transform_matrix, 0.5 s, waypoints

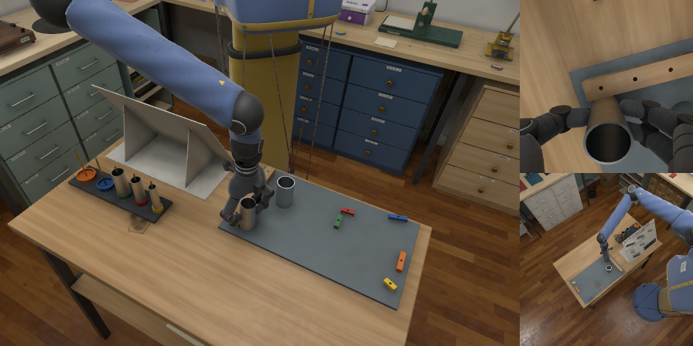R 683 -305 53, 1 0 -100, -45 89 0, 35, tips 0 -30 158, 15 25 160, -15 28 160. Base. Camera 1317 -474 853, -68 22 -70, 28 96 3
matrix: -0.893 -0.451 0.006 0.683 -0.451 0.893 -0.001 -0.305 -0.005 -0.003 -1.000 0.053; gripper: 0.035; thumb: 0.000 -0.030 0.158; index: 0.015 0.025 0.160; middle: -0.015 0.028 0.160
base: 0.000 0.000 0.000

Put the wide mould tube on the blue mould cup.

matrix: -0.885 -0.466 0.002 0.676 -0.466 0.885 0.002 -0.330 -0.002 0.001 -1.000 0.133; gripper: 0.020; thumb: 0.000 -0.017 0.152; index: 0.015 0.013 0.154; middle: -0.015 0.016 0.155
